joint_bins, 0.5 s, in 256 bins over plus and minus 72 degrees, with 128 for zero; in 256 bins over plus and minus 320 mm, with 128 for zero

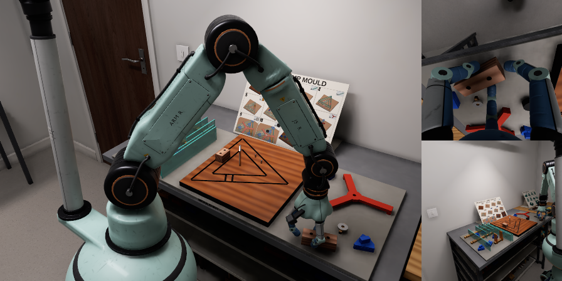R joints 50 28 117 11 30 -106, 267 -337 40, 1 0 -100, 69 73 0, 47, tips 0 -31 146, 27 16 147, -28 16 147. Torso joints 291. Base. Camera -403 -551 756, 66 54 -52, 61 -79 -5

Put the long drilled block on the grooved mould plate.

128 128 128 128 128 128 63 128 130 128 125 126 128 131 127 128 128 128 128 128
